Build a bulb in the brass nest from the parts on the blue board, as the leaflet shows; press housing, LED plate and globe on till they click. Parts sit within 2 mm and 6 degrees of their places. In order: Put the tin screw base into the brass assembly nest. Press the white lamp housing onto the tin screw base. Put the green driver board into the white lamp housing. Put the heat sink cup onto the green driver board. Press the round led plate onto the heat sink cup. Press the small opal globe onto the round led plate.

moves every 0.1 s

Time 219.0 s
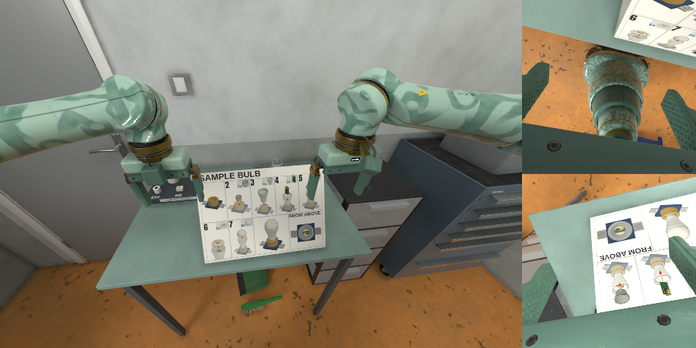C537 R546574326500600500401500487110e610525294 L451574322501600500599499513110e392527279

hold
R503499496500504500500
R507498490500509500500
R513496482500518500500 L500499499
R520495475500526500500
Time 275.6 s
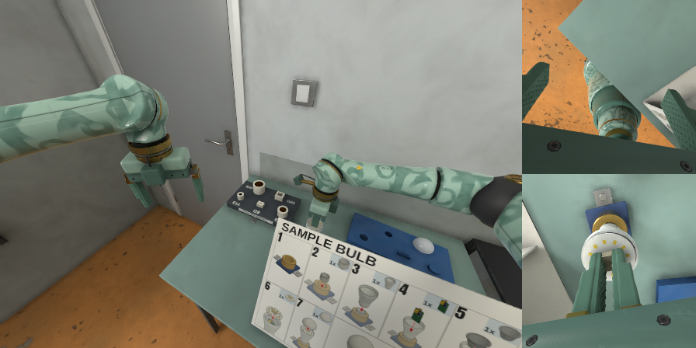C537 R546620340500600500546500589008e605553299 L451574322501600500599500514110e392527279

R501500500
hold
R500501500
hold
hold
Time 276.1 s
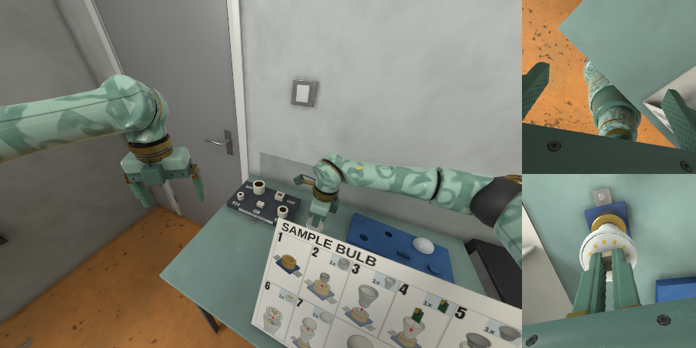C537 R547620340500600500546500589008e605553299 L451574322501600500599500514110e392527279

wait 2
R500499499
R500500499
R500502499
R500503499
R500503500
hold
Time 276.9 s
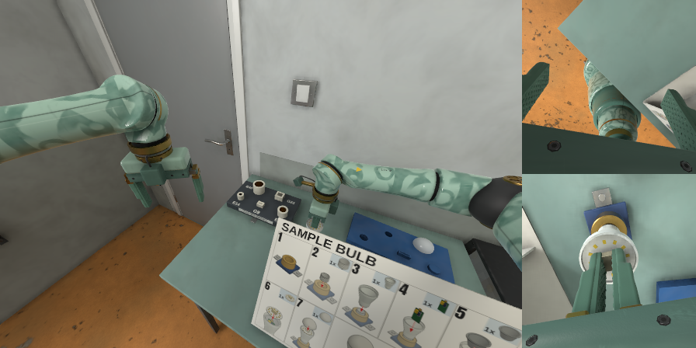C537 R547622340500600500546500589008e604553299 L451574322501600500599500514110e392527279

hold
R500503499
R500506499
R500508499
R501510499
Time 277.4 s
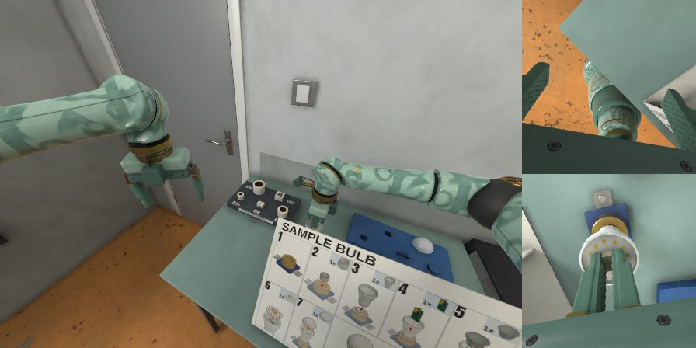C537 R546622340500600501546499589008e604554300 L451574323501600500599499514110e392527280

R501511499
hold
hold
R501505499
R501501499499500500511
R501500499
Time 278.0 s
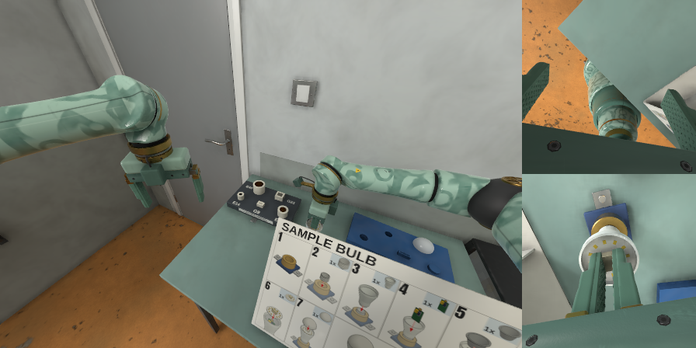C537 R546622340500600500547500589020e604554299 L451574322501600500599499514110e392527279

hold
hold
R501499499
R501493500
R500484500
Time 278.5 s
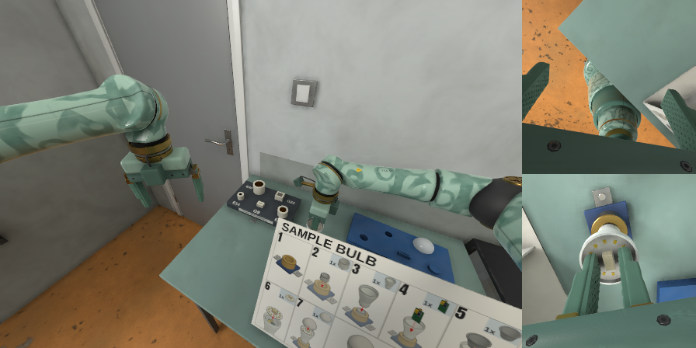C537 R547621340500600500546500589019e605553299 L451574322501600500599500514110e392527279

R501468500
R505458499500499500540
R522468497500499500540
R540485496499500500535
R550500496
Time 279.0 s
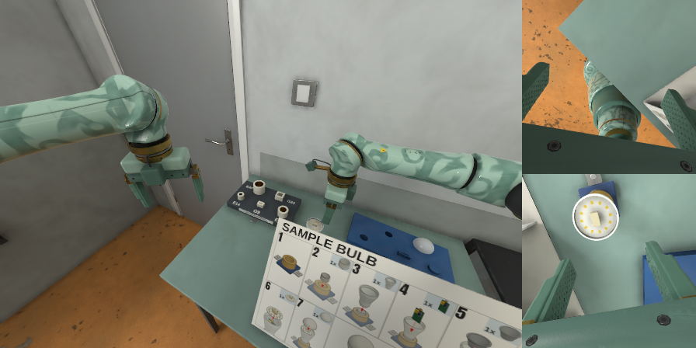C537 R556606339500600500546500589068e612545294 L451574322501600500599499514110e392527279

R551509496500500500500
R551514495
R550515495
R550514495
R551514495
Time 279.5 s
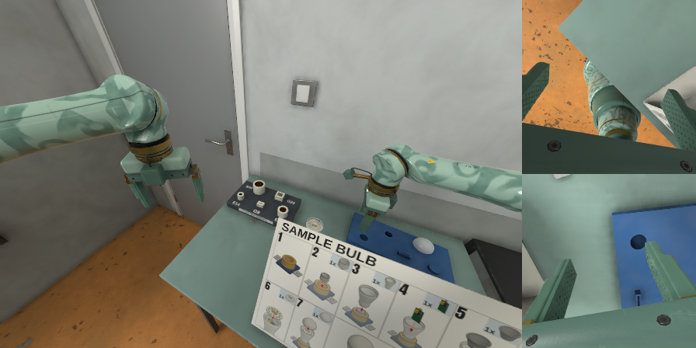C537 R584613336500600500546500589068e625546278 L451574322501600500599499514110e392527279

R551514496
R550514496
R550514495
R550514495
R550514495
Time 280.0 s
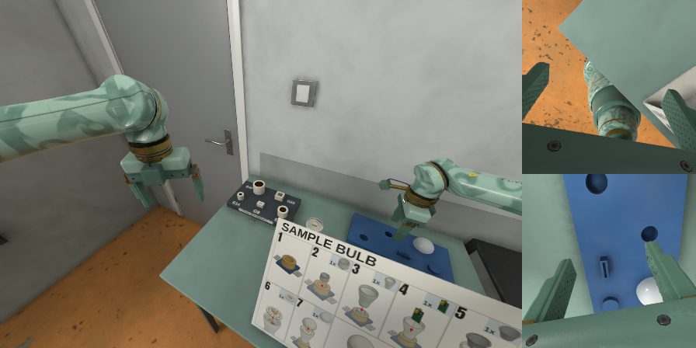C537 R610620334500600499546501589068e632547267 L451574322501600500599499514110e392527279

R550514496
R550514496
R548513496
R538510496
R526507497501500500500
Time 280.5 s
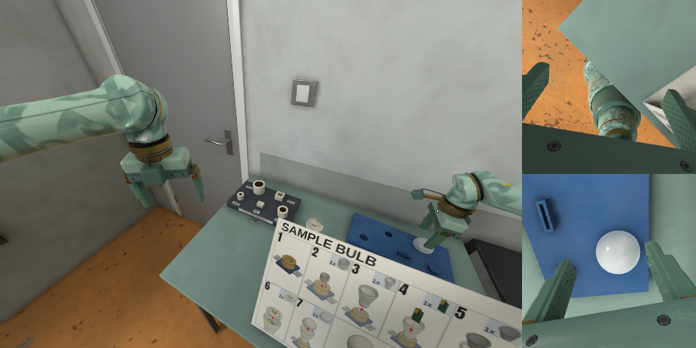C537 R638628331500600499546501589068e632548264 L451574322501600500599499514110e391527279

R513503499
R504500500
hold
hold
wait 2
R499500500
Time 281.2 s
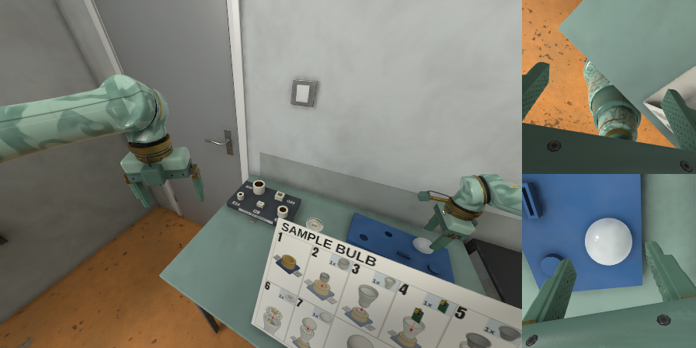C537 R642629330500600500546500589068e633548264 L451574322501600500599500514110e392527279

hold
hold
hold
R500508499
R500517499
R500521500
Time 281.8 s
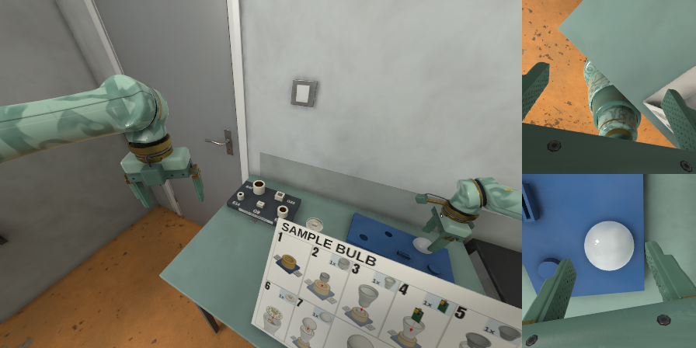C537 R642633330500600500546500589068e632550265 L451574322501600500599499513110e392527279

R500521500
R499514499
R500505499
hold
hold
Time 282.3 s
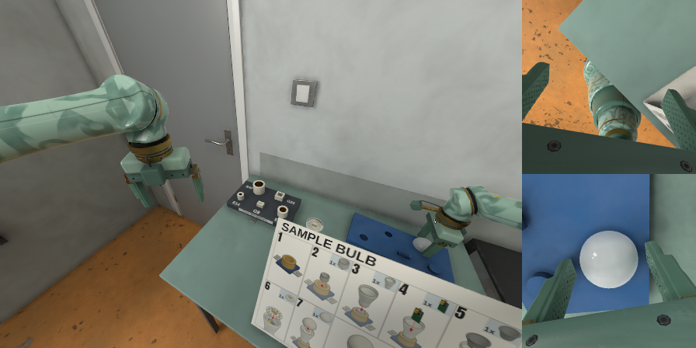C537 R642640330500600500546500589068e631552267 L451574322501600500599500514110e392527279

R500499500500500500460
R500500499500500500460
R500500499500500500460
R500499499500500500490
R500498500500500500490
